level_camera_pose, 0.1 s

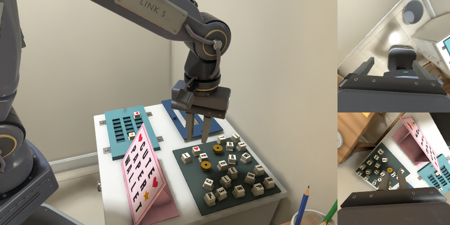R 63 357 415, 0 100 -1, -93 0 36, 23. L -532 268 792, 0 100 0, 89 0 -46, 110. Base. Camera 1226, 0 58 82, 100 1 0
R516589354500600499407500536023 L367567448500600500589500454110 B500500500

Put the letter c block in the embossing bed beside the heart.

R520600349500600499409500542023
